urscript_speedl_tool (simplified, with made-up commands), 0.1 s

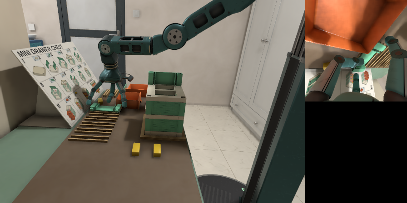R -174 310 723, -2 92 -38, -6 -38 -92, 107, tips 0 14 135, 74 43 152, -74 43 152. Base. Camera 345, 2 38 93, 100 -5 0

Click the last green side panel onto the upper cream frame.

speedl(in_tool([-0.002, -0.008, 0.028, 0.00, 0.00, 0.00]), a=5)
rq_move(70)
set_thumb([0.000, 0.000, 0.000])
set_index([0.000, 0.000, 0.000])
set_middle([0.000, 0.000, 0.000])
set_base([0.000, 0.000, 0.00])
